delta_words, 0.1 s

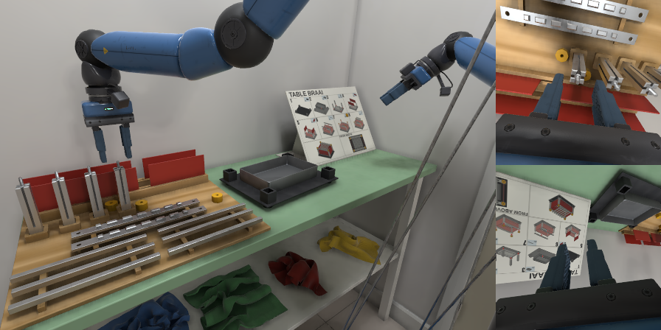R 449 108 896, -67 70 24, -33 1 -94, 26. L -306 198 596, 0 100 0, -83 0 -55, 42. Base. Camera 362, 0 35 94, 100 0 0

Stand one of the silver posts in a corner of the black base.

R right 0 L right 1 down 21 near 1 B500500500
